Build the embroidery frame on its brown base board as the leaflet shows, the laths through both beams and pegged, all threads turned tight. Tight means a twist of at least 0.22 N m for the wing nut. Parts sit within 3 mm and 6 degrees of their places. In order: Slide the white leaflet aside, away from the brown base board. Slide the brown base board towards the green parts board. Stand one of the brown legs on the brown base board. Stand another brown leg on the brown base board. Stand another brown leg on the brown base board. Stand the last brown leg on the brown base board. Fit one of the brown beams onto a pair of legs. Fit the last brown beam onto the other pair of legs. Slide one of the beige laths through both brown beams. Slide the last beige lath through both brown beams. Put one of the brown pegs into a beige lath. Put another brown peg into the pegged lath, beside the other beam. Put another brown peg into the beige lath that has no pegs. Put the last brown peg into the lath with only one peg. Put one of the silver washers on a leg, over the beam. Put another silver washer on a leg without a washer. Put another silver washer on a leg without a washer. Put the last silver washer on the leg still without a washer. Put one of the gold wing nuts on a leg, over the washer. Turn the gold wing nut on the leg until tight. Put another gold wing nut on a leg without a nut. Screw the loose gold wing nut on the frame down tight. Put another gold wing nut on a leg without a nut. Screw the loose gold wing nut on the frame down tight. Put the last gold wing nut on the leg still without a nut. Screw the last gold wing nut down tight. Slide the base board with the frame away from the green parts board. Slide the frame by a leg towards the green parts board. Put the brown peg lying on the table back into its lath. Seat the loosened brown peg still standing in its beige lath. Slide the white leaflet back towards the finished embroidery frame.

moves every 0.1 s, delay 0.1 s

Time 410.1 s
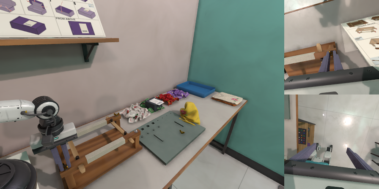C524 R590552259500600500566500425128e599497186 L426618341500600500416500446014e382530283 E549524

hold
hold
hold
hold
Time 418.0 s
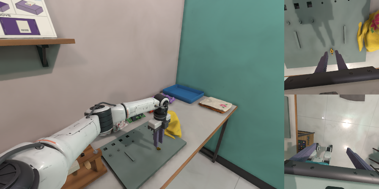C524 R590552259500600500566500425128e599497185 L524641392500600500572500569030e466566345 E549524

L500517500
L500512500
L500507500
hold
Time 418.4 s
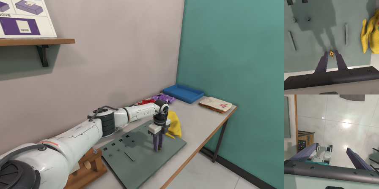C524 R590552259500600500566500425128e599497185 L524647392500600500573500569030e467568344 E549524

L500501500
hold
hold
L500500500501500500470
hold
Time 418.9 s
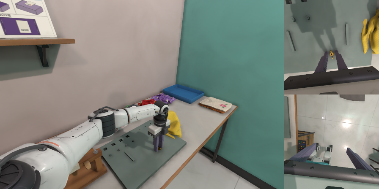C524 R590552259500600500566500425128e599497185 L524648392500600500572500569030e467568344 E549524

L499500501500500500500
hold
L501500500
hold
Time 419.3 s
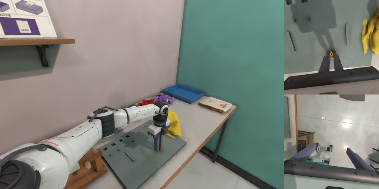C524 R590552259500600500566500425128e599497185 L524648392500600500572500569014e467568344 E549524

hold
hold
L499491500
L496482499500499500500
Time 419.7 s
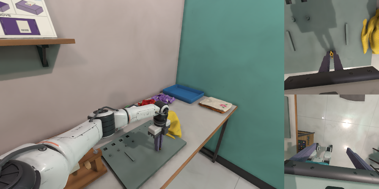C524 R590552259500600500566500425128e599497185 L524647392500600500572500569014e467568344 E549524

L485473494500495500500
L473469488499490500500
L463471484499487500500
L457475481499486500500
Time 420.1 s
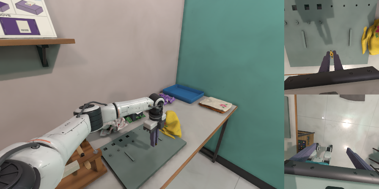C524 R590552259500600500566500425128e599497185 L513634387500600501563499578014e450563346 E549524

L454478480499485500500
L453481480498484500500
L453483480498484500500
L453483479498484501500
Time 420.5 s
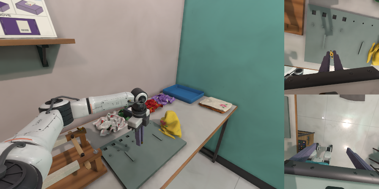C524 R590552259500600500566500425128e599497185 L495626380501600501546499589014e432558343 E549524

L453483479499484501500
L453483479499484500500
L452483480499484500500
L452483480498483500500
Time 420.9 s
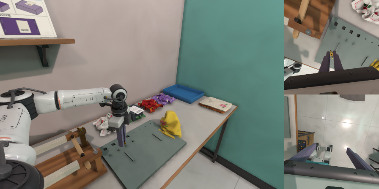C524 R590552259500600500566500425128e599497185 L472617370500600501520498598014e408543330 E549524

L454483480498484500500e467474466
L457484481499485501500e471478465
L467488486499489501500e480481472
L478493491499493501500e489487482
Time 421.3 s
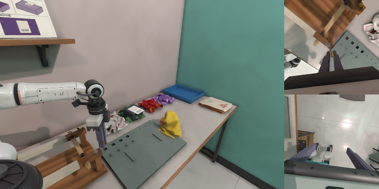C524 R590552259500600500566500425128e599497185 L455611363500600501499499600014e397534318 E549524

L490497496499496500500e495494491
L497499499500499500500e498499497
hold
hold
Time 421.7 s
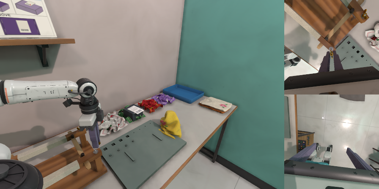C524 R590552259500600500566500425128e599497185 L451610361500600500495500600014e394531313 E549524

L498504500
L495508500
L494509500
L495508500500499500500
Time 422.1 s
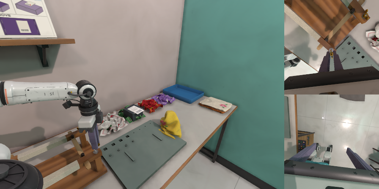C524 R590552259500600500566500425128e599497185 L450612361500600500495500600014e394530313 E549524

L497507500
L499505500
L500503500
hold
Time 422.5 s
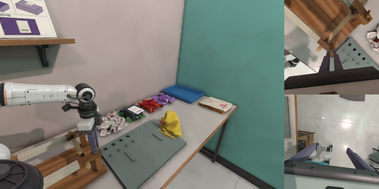C524 R590552259500600500566500425128e599497185 L449615361500600500494500600014e394530313 E549524

hold
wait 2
L501502499
L501503499
L500504500
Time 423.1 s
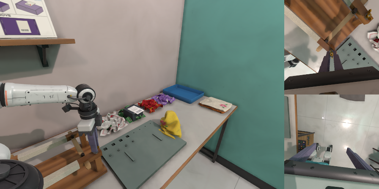C524 R590552259500600500566500425128e599497185 L449616361500600500494500600014e394530313 E549524

L500504500
L500505500
L500504500
L500504500
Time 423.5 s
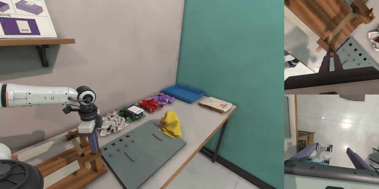C524 R590552259500600500566500425128e599497185 L449617361500600500494500600014e394530313 E549524

L500503500
hold
hold
L500503500500512500500
L500503500500526500500
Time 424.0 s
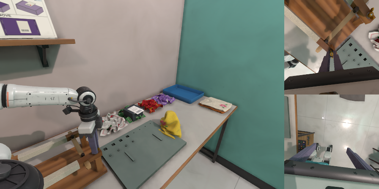C524 R590552259500600500566500425128e599497186 L449618361500600500496500600014e394530313 E549524

L500503501499539500500
L500503501499549500500e500503501
L500503500500554500500
L500503500500555500500
